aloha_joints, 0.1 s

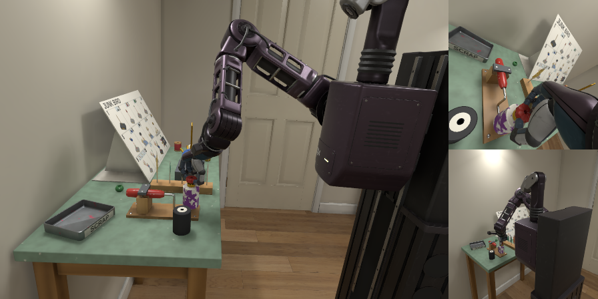R joints 123 4 -135 119 80 -70 150, 439 -41 95, 0 0 -100, 76 -65 0, 12, tips 15 21 91, 15 55 91, 6 36 58, -8 33 52, -17 33 47. Torso joints 605. Base. Camera 338 602 400, 3 -95 -30, -100 -5 7
[2.144, 0.074, -2.363, 2.085, 1.396, -1.223, 2.624, 0.15, 0.015, 0.021, 0.091, 0.015, 0.055, 0.091, 0.006, 0.036, 0.058, -0.008, 0.033, 0.052, -0.017, 0.033, 0.047, 0.605, 0.000, 0.000, 0.000]

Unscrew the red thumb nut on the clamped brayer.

[2.116, 0.267, -2.353, 2.243, 0.999, -1.136, 2.319, 0.00, 0.015, 0.030, 0.087, 0.016, 0.044, 0.086, 0.006, 0.036, 0.056, -0.008, 0.033, 0.051, -0.018, 0.033, 0.046, 0.604, 0.000, 0.000, 0.000]
